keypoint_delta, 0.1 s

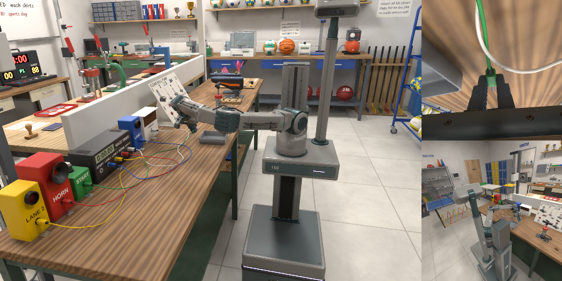R -118 575 1523, 24 84 49, -89 -1 45, 13. Base. Camera 618, -1 39 92, 100 4 0

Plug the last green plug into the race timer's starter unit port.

R511479490461501520480501500 B500500500
